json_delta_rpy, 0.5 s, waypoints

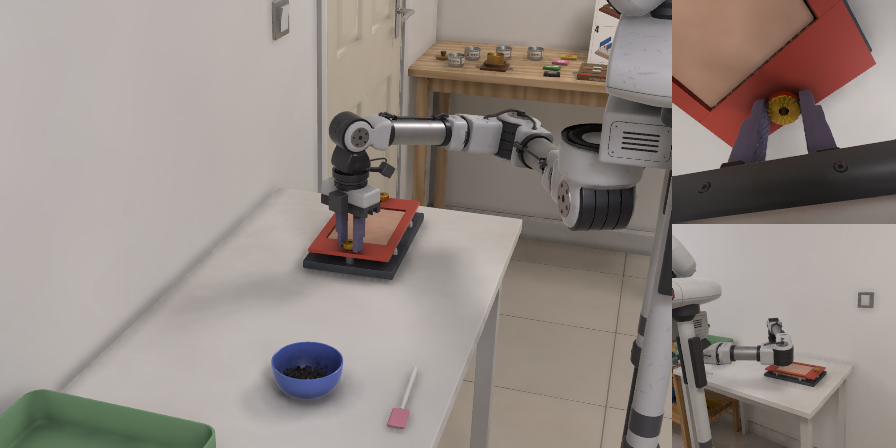R 688 -79 61, 0 0 -100, -92 40 0, 29. Base. Camera 182 1476 825, 30 -86 -41, -95 -33 0

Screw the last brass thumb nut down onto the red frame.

{"arm": {"position": {"x": 0.9, "y": 0.2, "z": 0.5}, "rotation": {"roll": 0.2, "pitch": -0.2, "yaw": -1.6}, "grip": 0.40}, "base": {"forward": 0.0, "left": -1.1, "turn_left": 0.0}}
